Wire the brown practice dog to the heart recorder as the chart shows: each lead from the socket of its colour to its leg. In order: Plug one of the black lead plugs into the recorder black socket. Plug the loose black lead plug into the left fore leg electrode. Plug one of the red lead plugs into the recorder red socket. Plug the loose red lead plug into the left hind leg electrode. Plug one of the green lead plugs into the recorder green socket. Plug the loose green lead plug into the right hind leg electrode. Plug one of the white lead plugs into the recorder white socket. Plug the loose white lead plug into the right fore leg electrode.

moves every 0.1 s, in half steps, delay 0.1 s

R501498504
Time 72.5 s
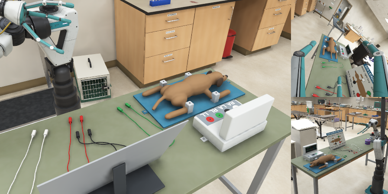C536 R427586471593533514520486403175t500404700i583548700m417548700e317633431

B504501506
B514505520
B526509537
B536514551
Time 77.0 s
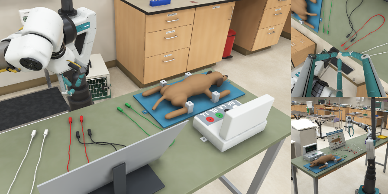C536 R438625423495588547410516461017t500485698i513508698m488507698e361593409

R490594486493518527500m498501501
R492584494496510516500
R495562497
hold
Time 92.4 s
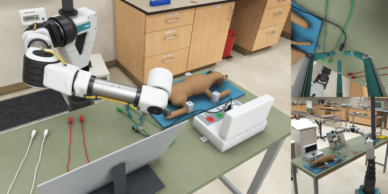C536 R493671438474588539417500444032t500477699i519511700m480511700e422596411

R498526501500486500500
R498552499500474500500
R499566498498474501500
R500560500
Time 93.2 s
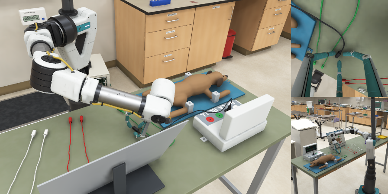C536 R493682437469589535425500434029t500477699i513510697m480511700e427601412

Rt500505500i502498503m505497500
hold
Rt500505500i503498503m505497500
Rt500505500i502498503m505497500
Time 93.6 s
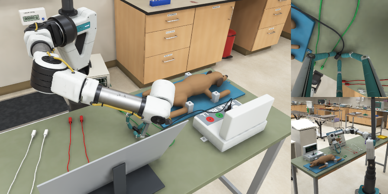C536 R493683437469589535425500434019t500481699i507508697m484509700e427602412

Ri502498503m505497500
Rt500505500i502497502m505497499
R497506503501500502500t500499500i506500502m505497500
Rt500502499i503498501m502499499
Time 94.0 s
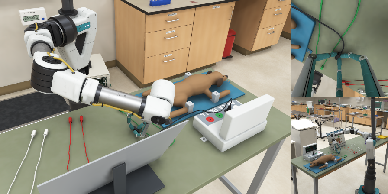C536 R493683437470589535425500434012t500484700i506507698m489506700e427602412

Rt500512495i490491495m514492494
Rt500523491i478484489m526485487
Rt500530488i470479483m532480482
Rm528480484
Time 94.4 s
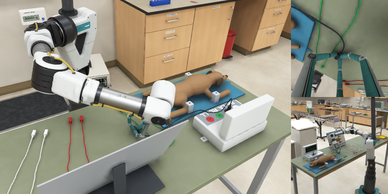C536 R493683438469588535425500434006t500485698i503505697m495505698e427602413

Rt500528489
Ri474479484
Rm528480484
hold
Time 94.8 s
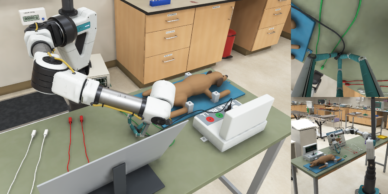C536 R493683438469588535425500434006t500485698i502505697m494505698e427602413

hold
R501474510499500498500m527479484e502484501
R507442519499498496500
R519402536501494483500t500525491i478480487m523481487
R528378554502488470500t500520494i485483491m517484491
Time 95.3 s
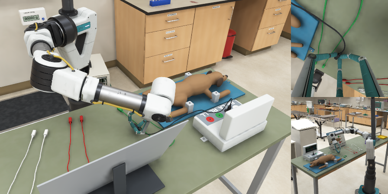C536 R495674440473590535426504433006t500485698i502505697m494504698e426598413

R540370574502482456500
R548370588501478448500t500523492i484483490m519484490e462446497
R559378602499476440500t500527490i481481488m522483488
R564388613496472437500t500530488i478479486m526481485
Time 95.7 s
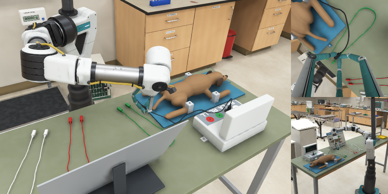C536 R504655454495594533439524424006t500484699i501504697m493503698e420589412

R569402622493470431500t500531487i477478484m527480484
R572416627488470429500t500530487
R575428630483470428500t500529488i478478485m527479484e498472507
R576438634479470427500e512472513
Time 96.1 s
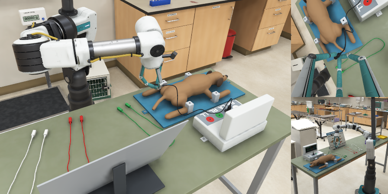C536 R516643471522593529461536415005t500484699i501504696m493503698e419584413

R579448637475470428500e525462522
R580458641471470429500
R581468643467472430500
R584478646464474433500
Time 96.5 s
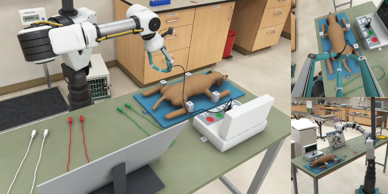C536 R531636491553582521489532406005t500484699i501504696m493503698e426576418

R586490648463478436500i479477485m526479485
R588500647462480440500
R588516647461484445500e622454619
R589530643463488450500e631480629
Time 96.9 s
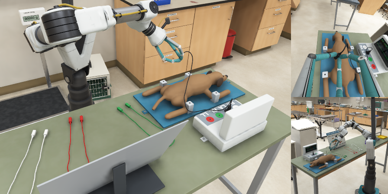C536 R546634514575564513508512401005t500484699i501504696m493503698e443567433

R582552632467492458500e631510629
R573572614474494468500t500530488i479476485m525479485e620544613
R553584583484498480500e595560585
R534584553492500488500e568562555
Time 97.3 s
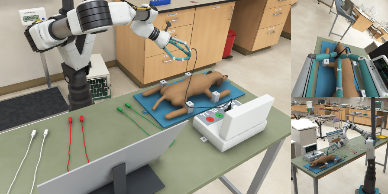C536 R559644532586551508513494401005t500484699i501504696m493503698e462571453

R514562527t500527490i484478488m521481488
Rt500521492i490481492m514485492
hold
Rt500522492
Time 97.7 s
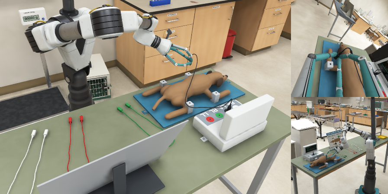C536 R561651535587548507512493401006t500483699i501503697m493502698e467576456

Rt500526490m514485492
hold
hold
R501498502t500524491i490481492m513485493
hold
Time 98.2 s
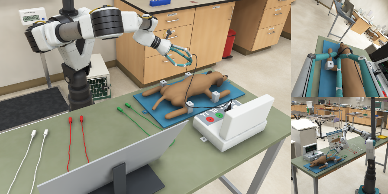C536 R561651535587548507512493401006t500483699i501503697m493502698e467576456

R502500501
hold
R501500502t500525491i491481492
hold
hold
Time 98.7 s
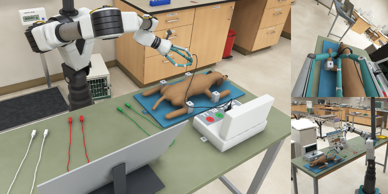C536 R561652535587548507512493401006t500483699i501503697m493502698e467576456

R498514501497498503500
R498530499495496504500
R498544499493496506500
R499546498493496506500
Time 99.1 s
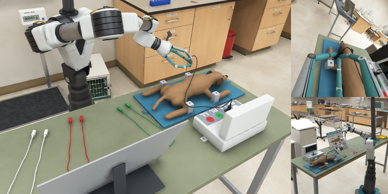C536 R561656535586550507514491401006t500483699i501503697m493502698e467578456

R500540500m512485493
R498534501
R498526501
R499522502
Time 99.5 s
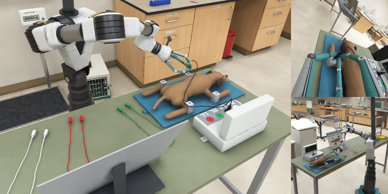C536 R561662534585552507515490402006t500483699i501503697m492502698e469581457

R499522502e506510505
R499522504e507512502
R499518502t500526490i490480491m513484492
Rt500528489i486478489m516482490
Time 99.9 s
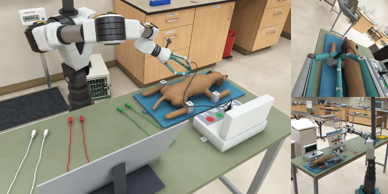C536 R561664534586551508515490402006t500483699i503503697m494503698e470582457

Rt500530488i482476487m518479489
Rt500531487i480475486m519479488
hold
Ri481475486
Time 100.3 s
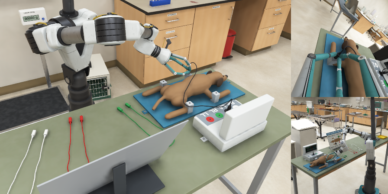C536 R561664534586551508515490402005t500483699i502503697m494502698e470583457

Rt500539482i476473482m524476484
R502510501t500544478i470470476m530473479
Rt500542480i469469475m531472478
R504514499
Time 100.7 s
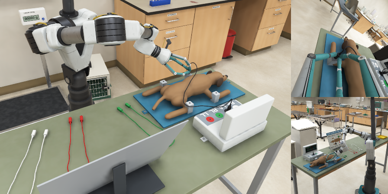C536 R561664534586551508515490402005t500485698i501504696m494503698e470583457

R502520499m531471478
R502524499
R502524501
R502520499
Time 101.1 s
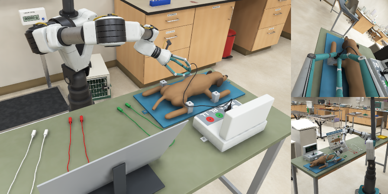C536 R561665534586551508515490402004t500484698i501504696m494503698e470584457

hold
Rt500540482i462475474m543476471
hold
hold
hold
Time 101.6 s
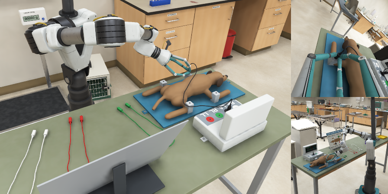C536 R561666535586551508515490402004t500485698i501505696m495504698e470584457

R505526496t500530488i470480482m533480481
R507534494t500510497i489493495m512493495
R507534494t500499500i500500501m499500500
R504522493t500499500i500501500m498501500
R490492493t500500499i497500499m494502502
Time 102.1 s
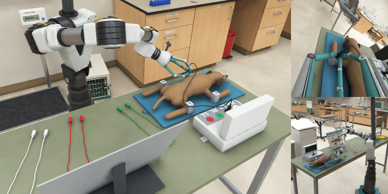C536 R561668534586551508515490402008t500482698i507506698m499504695e471586457

R470464490t500501500m494501503
R444430481t500499499i498501498m491503502e458436470
R420398469t500495500i509504500m486507502
R399390452506502505500t500493501i513505502
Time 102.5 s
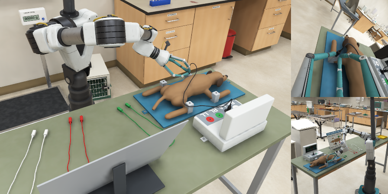C536 R556662532585552508515490402012t500481698i505507697m491506698e465578453

R385396440516506512500t500496501e386420408
R374410426529510521500t500501501i506502501e363442388
R368422419537512529500t500503501e342458379
R363434415545516535500e326484375
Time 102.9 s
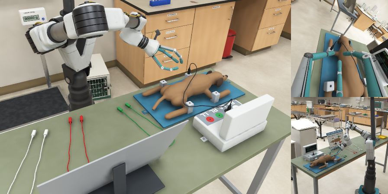C536 R538647522582556510512500401032t500476699i518511699m482511699e446567437

R362444413549520540500e314504377
R360454411553524545500i501500501m499500501e308530385
R362462411554526549500e308550399
R362470411555530553500e312568413
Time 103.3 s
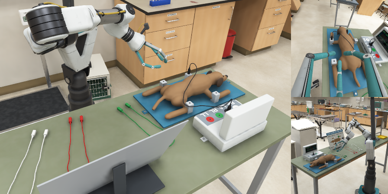C536 R516639507570570517498526404032t500478700i519512699m481511700e417569418

R363476408553532555500e322580431
R361484409550536558500e333582448
R361492409549538563500e344580464
R361500409544540566500e358574477
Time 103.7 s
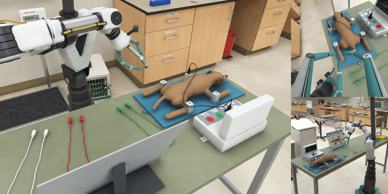C536 R493637492551581527470547417032t500478700i520512700m481511700e390581409

R363508407540542567500e372570489
R363518407534542567500e385562500
R363526408530544568500e393560504
R366536410526542567500e403556509
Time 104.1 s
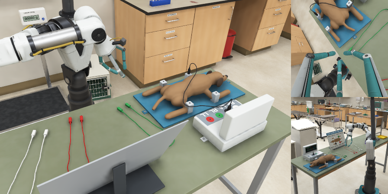C536 R470639477528589537436546438032t500478700i520512700m481511700e371591407

R368548411519542565500
R372564412514538563500
R379578419511536561500
R394596429508532556500
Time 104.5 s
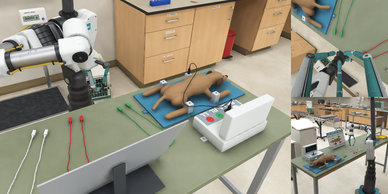C536 R448647463506590543412525460032t500478700i520512700m481511700e358600409

R412608442504528549500
R438610460500520535500
R460600478
R478568490499504511500
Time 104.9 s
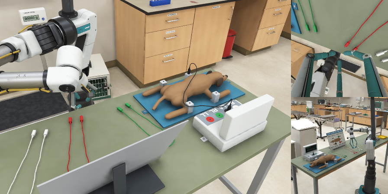C536 R433664453490588546404503474032t500478700i520512700m481511700e352606411

hold
hold
hold
R501500504
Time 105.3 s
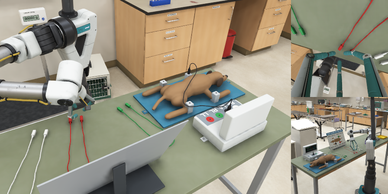C536 R431671452488588546403500475032t500478700i520512700m481511700e351607411

hold
R501504504e497490503
R499526502e499494502
R499552502500498500500e498498501
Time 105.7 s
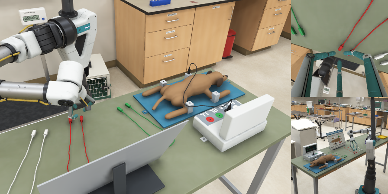C536 R432672452488588546403500475032t500478700i520512700m481511700e352606411

R499564502
R501560502
R501544502
R499530502
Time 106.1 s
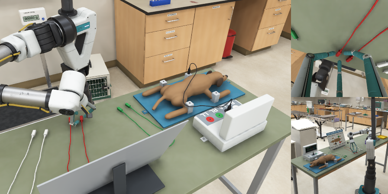C536 R431681452487588546404500474030t500478700i517511699m481511700e353607411

R499518502498500499500i503500501
Rt500503500i503499503m503498500
Rt500505500i503498504m505497500
Rt500505500i504498504m505497500
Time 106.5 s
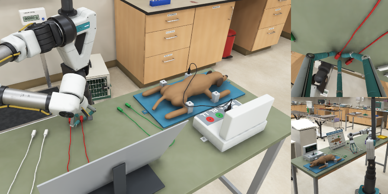C536 R431683452488588545404500474022t500479700i508508697m483510700e353608411

Rt500505500i503498503m505497500
Rt500505500i502497503m505497500
Rt500505500i501497502m505497500
Rt500506500i501497502m505497500
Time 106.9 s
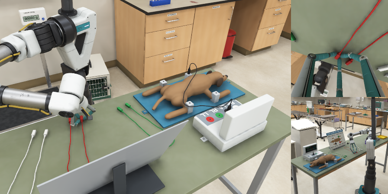C536 R432683452488588545404501474012t500482700i505506698m489506700e352608411

Rt500501499i500496501m505497499
Ri499496501m501499499
Ri499496501
Rt500500501i499497501
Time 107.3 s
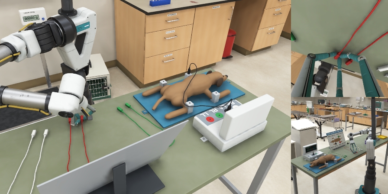C536 R431683452488588545404501474010t500482699i502504699m491505699e352608411

Rt500506499i496495498m509495497
Rt500517494i484487490m522488490
Rt500527489i472481482m533482482
Rt500528488i469480480m534481480
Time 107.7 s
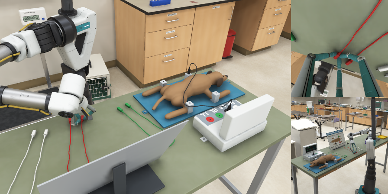C536 R432683452488588545404501474006t500483698i502504698m494503698e352608411

Rt500527489i470480481
Rm533481481
Rt500526490
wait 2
R509474502
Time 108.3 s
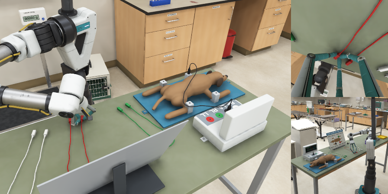C536 R432683452488588545404501474005t500484698i501504698m494503698e352608411

R521442502498498499500
R546404501491496490500t500523492i474482484m530483484
R567380501482492482500t500518495i480485489m523487489
R588372504476490474500e547450489
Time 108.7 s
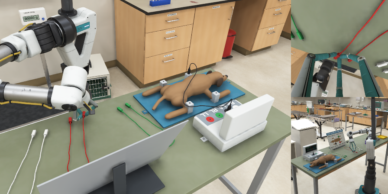C536 R437672451491590542404503472005t500484698i501504698m494503698e356605409

R606374505470486467500t500518494e563438488
R620384505465484464500e576430488
R630394504460482462500t500520492i478484487m525486487e583424493
R640406503455482461500t500523491i475482485m529484485
